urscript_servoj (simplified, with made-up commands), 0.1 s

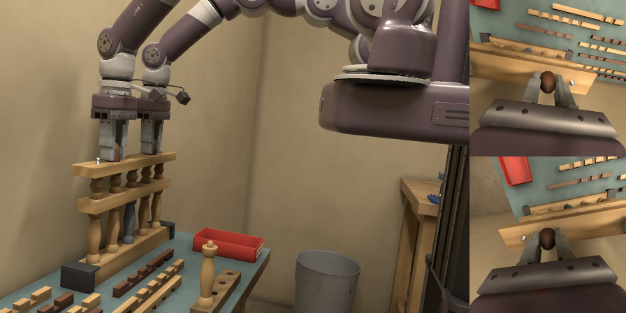R joints -11 54 20 59 0 47 11, 566 -93 260, 0 0 -100, 1 100 0, 30. L joints -13 57 17 58 0 48 12, 567 71 260, -1 0 -100, 1 100 0, 30. Torso joints 920. Base. Camera 97 793 382, 27 -95 -13, -96 -28 9
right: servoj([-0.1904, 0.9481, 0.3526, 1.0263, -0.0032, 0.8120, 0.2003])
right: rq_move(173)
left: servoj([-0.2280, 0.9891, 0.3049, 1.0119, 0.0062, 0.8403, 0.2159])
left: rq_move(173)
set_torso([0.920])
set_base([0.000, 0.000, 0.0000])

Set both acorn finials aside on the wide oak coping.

right: servoj([-0.1900, 0.9470, 0.3546, 1.0286, -0.0034, 0.8088, 0.1995])
right: rq_move(119)
left: servoj([-0.2291, 0.9887, 0.3063, 1.0133, 0.0063, 0.8379, 0.2161])
left: rq_move(121)
set_base([0.000, 0.000, 0.0001])
